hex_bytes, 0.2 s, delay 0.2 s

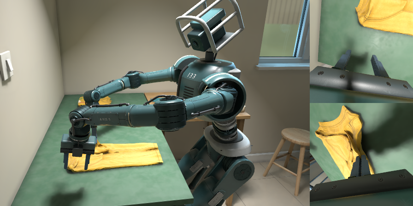R -263 566 1077, 11 92 -39, -16 40 90, 3. L -267 522 803, -19 97 15, 97 16 21, 58. Base. Camera 616, 1 33 95, 100 -3 0

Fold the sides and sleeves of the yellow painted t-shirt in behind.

7DE85A8568447F17B3F79800800800800800800782800800800
